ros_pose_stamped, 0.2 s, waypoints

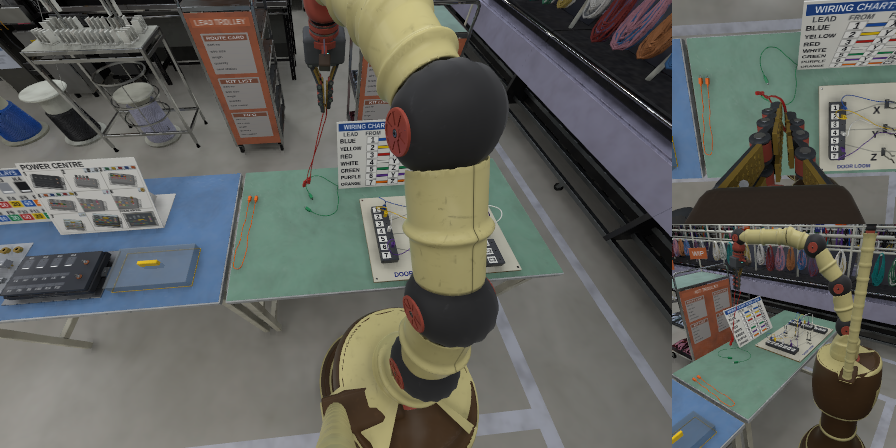R 697 64 503, 17 -2 -98, -14 -99 -1, 2. Base. Head -13 57. Camera 47 179 895, 52 -12 -84, -22 -98 0
pose: {position: {x: 0.6975, y: 0.0637, z: 0.5025}, orientation: {x: 0.994, y: -0.069, z: 0.088, w: 0.002}}
gripper: {position: 0.0024}
base: {forward: 0.0000, left: 0.0000, turn_left: 0.000}
head: {pan: -0.219, tilt: 0.999}

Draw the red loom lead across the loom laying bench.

pose: {position: {x: 0.6979, y: 0.0656, z: 0.5021}, orientation: {x: 0.994, y: -0.069, z: 0.088, w: 0.003}}
gripper: {position: 0.0000}
base: {forward: -0.0064, left: -0.0540, turn_left: 0.002}
